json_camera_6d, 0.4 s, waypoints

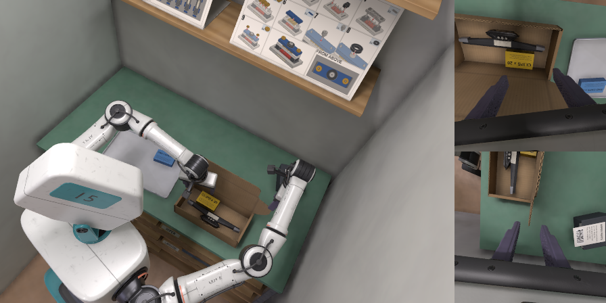R 176 187 1247, -21 49 84, 48 -70 53, 41. L -107 142 1319, -4 37 93, -96 -26 7, 90. Base. Camera 2179, 14 -54 -83
{"right": {"position": [0.176, 0.187, 1.247], "rotation": [-0.852, -0.517, 0.086, 0.479, -0.700, 0.530], "gripper": 0.041}, "left": {"position": [-0.107, 0.142, 1.319], "rotation": [-0.269, 0.893, -0.361, -0.962, -0.263, 0.067], "gripper": 0.090}, "base": [0.000, 0.000, 0.000]}

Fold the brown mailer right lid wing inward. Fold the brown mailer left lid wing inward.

{"right": {"position": [0.176, 0.188, 1.246], "rotation": [-0.852, -0.517, 0.087, 0.479, -0.700, 0.529], "gripper": 0.041}, "left": {"position": [-0.158, 0.080, 1.278], "rotation": [0.235, 0.880, -0.414, -0.968, 0.174, -0.180], "gripper": 0.053}, "base": [0.000, 0.000, 0.000]}
